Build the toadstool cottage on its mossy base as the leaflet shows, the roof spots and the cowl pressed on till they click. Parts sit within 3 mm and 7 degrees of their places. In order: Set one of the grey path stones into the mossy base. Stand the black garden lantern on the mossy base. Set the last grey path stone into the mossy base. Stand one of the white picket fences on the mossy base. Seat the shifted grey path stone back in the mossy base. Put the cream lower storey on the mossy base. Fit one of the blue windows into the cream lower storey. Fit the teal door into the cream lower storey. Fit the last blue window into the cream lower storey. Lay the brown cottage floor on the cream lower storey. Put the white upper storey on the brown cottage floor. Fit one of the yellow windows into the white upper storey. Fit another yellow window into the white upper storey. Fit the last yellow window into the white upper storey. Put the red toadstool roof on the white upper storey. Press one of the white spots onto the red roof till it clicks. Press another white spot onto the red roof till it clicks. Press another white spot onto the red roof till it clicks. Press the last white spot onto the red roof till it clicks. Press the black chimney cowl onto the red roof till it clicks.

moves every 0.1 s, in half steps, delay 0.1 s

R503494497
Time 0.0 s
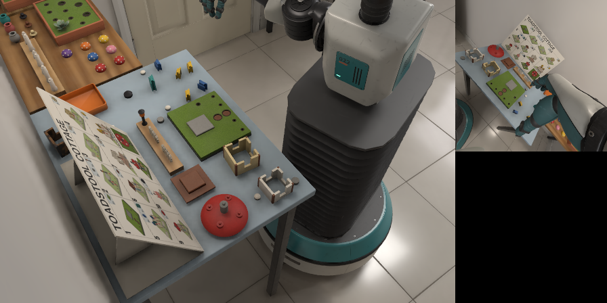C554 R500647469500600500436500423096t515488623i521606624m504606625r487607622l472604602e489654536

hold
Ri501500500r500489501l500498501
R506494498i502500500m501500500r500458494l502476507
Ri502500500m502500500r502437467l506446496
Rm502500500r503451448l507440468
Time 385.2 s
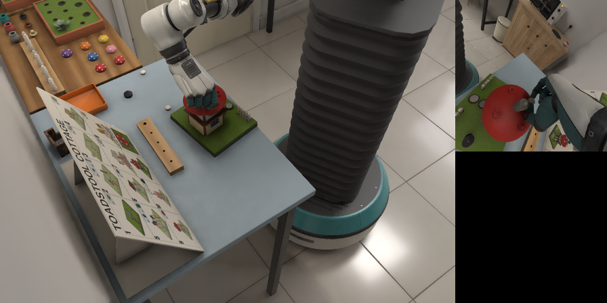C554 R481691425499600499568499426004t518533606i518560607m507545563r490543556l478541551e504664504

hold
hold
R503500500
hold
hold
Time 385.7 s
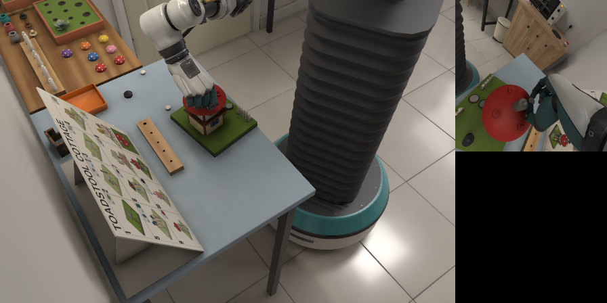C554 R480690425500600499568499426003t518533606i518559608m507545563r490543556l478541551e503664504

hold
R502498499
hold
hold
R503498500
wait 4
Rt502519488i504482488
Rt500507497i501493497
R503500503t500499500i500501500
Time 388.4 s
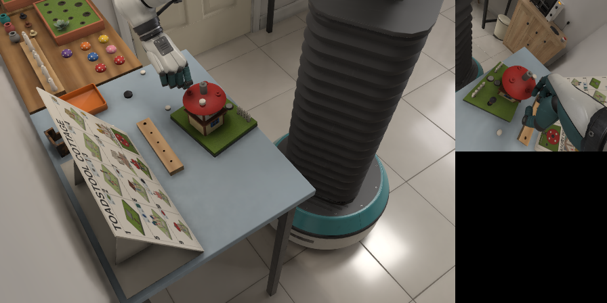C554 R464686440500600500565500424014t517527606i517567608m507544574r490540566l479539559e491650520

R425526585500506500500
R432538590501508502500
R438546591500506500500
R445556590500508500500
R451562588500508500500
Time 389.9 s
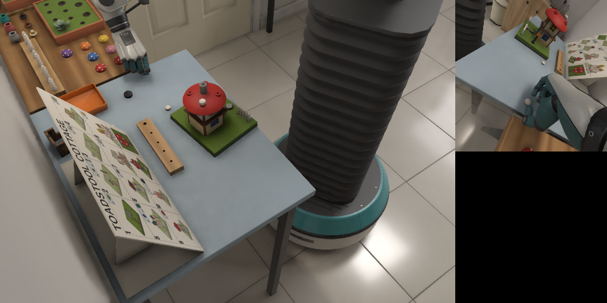C554 R429719491500600501554501416013t517527607i517567608m507544574r490540566l479539560e486642524

hold
hold
hold
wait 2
R508494501
R510494499
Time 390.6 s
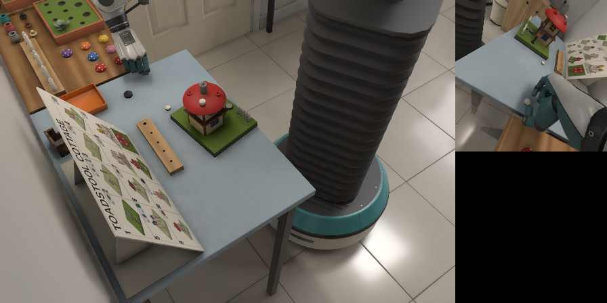C554 R429719491500600500554500416013t517527607i517567608m507544574r490540566l479539560e486642524

hold
hold
hold
R502506499498500501500
R502516496
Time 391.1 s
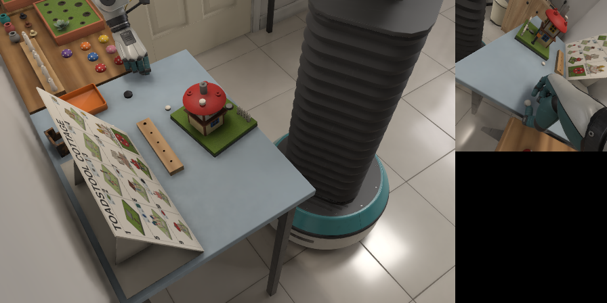C554 R430719491500600501554501416013t517527607i517567608m507544574r490540566l479539560e486642525

R503522495
R506516495
R506508498
hold
hold
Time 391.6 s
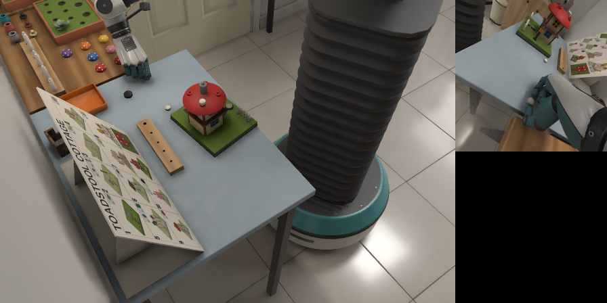C554 R429724490500600500554500416013t517527607i517567607m507544574r490540566l479539560e485643517

hold
R508496501t500505500i500495501
R510496502
R511496504502500499500
Rt500502500i500495500
Ri501495500
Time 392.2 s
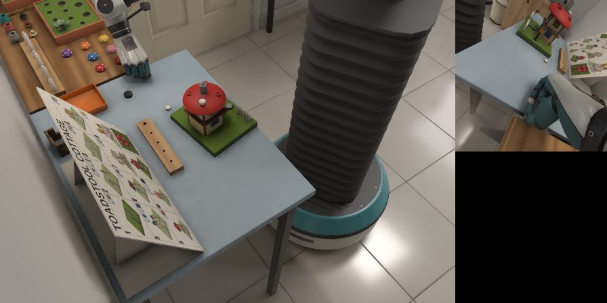C554 R429724490500600500554500416007t517531607i518563608m507544574r490540566l479539560e486643517

Rt500502500i500495500
Rt500500499i500499499m500500499
Rt501503498i501498498m500500497r500501498l500500498
Rt501505497i501496497r500500497
Rm500500497r500500497l501500497
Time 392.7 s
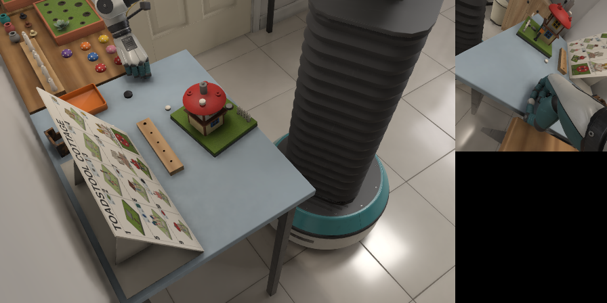C554 R430724491500600500554500416005t517531606i518559608m507544574r490540566l479539559e486643517

Rt500505498i501494498m500500497r500500497
Rm500500497r500500497l501501498
Rm500500497r500500497l500500498
Rm500500497r500500497l500500498
hold
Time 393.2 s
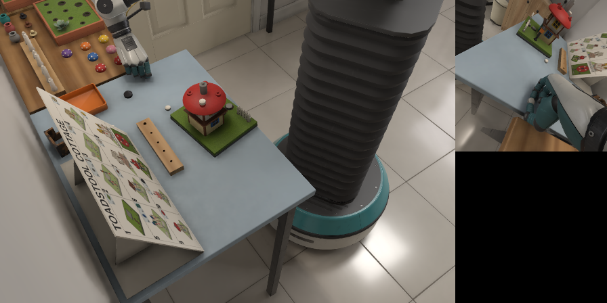C554 R430724491500600500554500416003t518533606i519559607m507544568r490540561l479540555e486643517

R506492501m500500497r500501497l500501498
R506486501
R506476498498500501500
R514460488m500501498r500501499l500501498
R528450477
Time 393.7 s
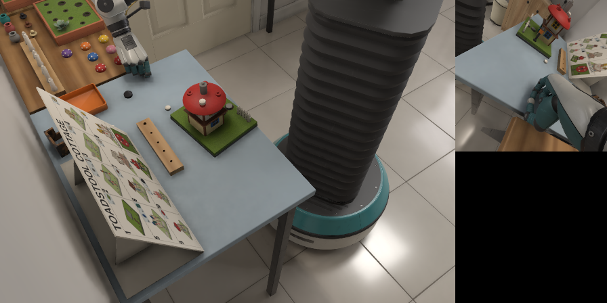C554 R429723491500600500554500416003t518533606i519559608m507544565r490541557l479541553e486643520

R539442462
R553436445r499501499
R563432429
R571432420
R571434420
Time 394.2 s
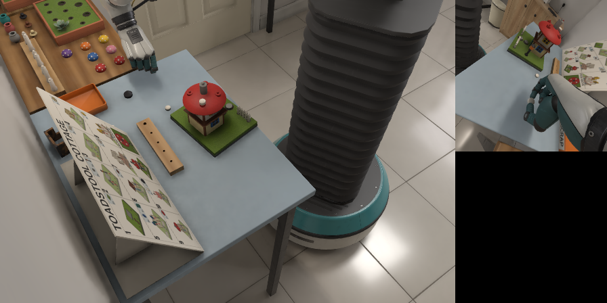C554 R439710480500600500554500416004t518533606i519559608m507545563r490542556l478541551e487635539

R571434420
R573436421
R575434425
R576436429500500500500
R580436431
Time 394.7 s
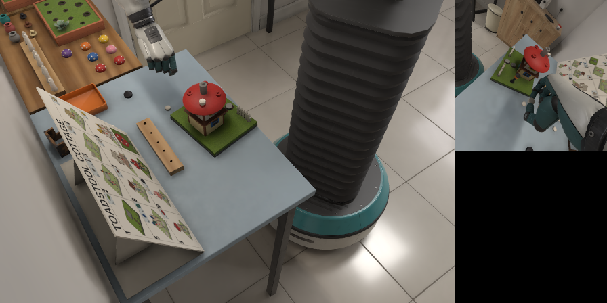C554 R456695461500600500554500416004t518533606i519559608m507545563r490542556l478541551e485625543

R583436431
R583438434
R584438435
R586442434
R582460437
